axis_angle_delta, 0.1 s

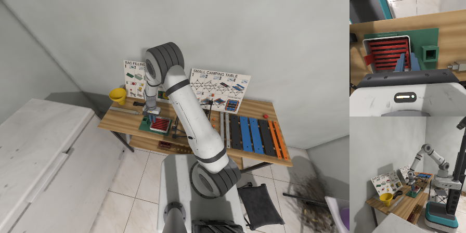R 445 316 59, -20 5 -98, 22 98 1, 15. Base. Camera -6 151 790, 55 1 -83, 1 -100 0

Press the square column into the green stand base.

position: 0.0 0.0 0.0; rotation: 0.92 0.34 0.21 0.1
base: 0.0 0.0 0.0
